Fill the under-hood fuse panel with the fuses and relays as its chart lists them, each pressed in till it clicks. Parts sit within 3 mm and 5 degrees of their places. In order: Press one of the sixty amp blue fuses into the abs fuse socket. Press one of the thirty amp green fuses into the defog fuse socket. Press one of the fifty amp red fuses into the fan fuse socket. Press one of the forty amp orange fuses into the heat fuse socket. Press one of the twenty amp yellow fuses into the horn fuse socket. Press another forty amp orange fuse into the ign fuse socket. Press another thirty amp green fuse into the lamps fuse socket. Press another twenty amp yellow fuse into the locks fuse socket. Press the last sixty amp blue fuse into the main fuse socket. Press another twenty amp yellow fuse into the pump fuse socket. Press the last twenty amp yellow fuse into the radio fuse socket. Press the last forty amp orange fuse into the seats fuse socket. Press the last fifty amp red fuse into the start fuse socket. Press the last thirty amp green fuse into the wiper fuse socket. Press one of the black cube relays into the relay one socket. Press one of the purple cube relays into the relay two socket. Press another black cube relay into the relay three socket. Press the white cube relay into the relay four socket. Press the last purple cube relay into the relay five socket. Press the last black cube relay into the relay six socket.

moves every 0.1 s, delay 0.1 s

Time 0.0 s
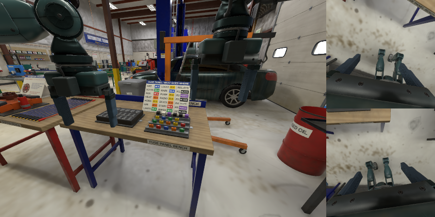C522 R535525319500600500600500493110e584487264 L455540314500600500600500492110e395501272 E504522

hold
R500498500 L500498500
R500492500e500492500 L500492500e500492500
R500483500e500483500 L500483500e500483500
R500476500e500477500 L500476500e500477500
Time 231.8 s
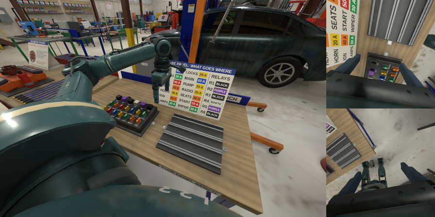C540 R599518261500600500573500432110e597486189 L500580366500600500458500409110e431543343 E543540

hold
hold
hold
hold
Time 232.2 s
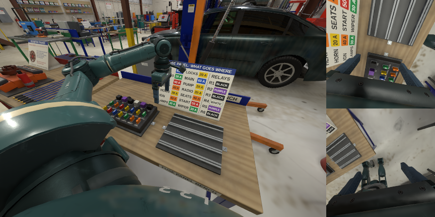C540 R599518261500600500573500432110e597486189 L500580366500600500458500409110e431543343 E543540

hold
hold
hold
hold
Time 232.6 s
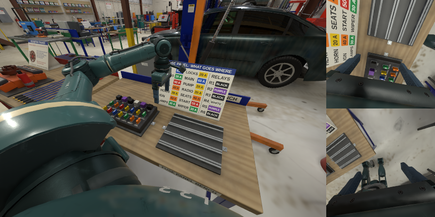C540 R599518261500600500573500432110e597486189 L500580366500600500458500409110e431543343 E543540

done
